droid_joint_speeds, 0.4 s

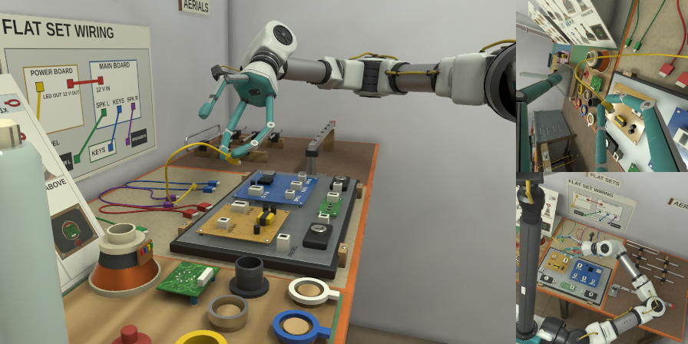R joints 105 49 -80 105 -56 53 -32, 585 59 881, 0 82 -58, -24 -56 -79, 59, tips 0 -83 200, 9 9 202, -10 4 202. Torso joints 114. Base. Camera 321 669 1042, 32 -90 -29, -94 -33 1

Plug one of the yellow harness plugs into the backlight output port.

[-0.42, -0.14, 0.02, 0.01, -0.05, -0.35, -0.64, 0.66, 0.000, 0.000, 0.000, 0.000, 0.000, 0.000, 0.000, 0.000, 0.000, 0.001, 0.000, 0.000, 0.000]
